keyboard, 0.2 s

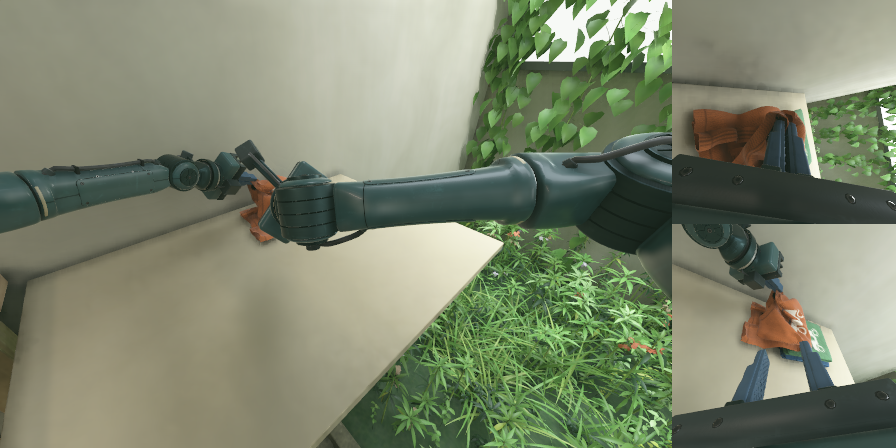R -93 214 415, -31 39 87, 54 -69 49, 38. L -232 275 646, 38 42 83, 67 -74 7, 2. Base. Head 8 33. Camera 396, 0 54 84, 100 0 0

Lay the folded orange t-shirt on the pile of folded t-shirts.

L> a7 f2 s1 k1 q1 l3
